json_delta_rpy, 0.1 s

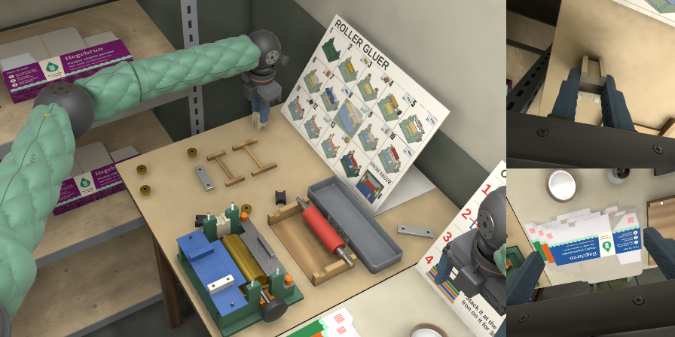R 752 2 303, 0 0 -100, 0 -100 0, 110. L 846 783 40, 0 0 -100, 10 -99 0, 24. Base. Camera 226 -247 1103, 35 59 -73, 87 -49 1

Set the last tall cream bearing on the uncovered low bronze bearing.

{"left": {"position": {"x": -0.4, "y": -1.2, "z": 4.7}, "grip": 0.00}}
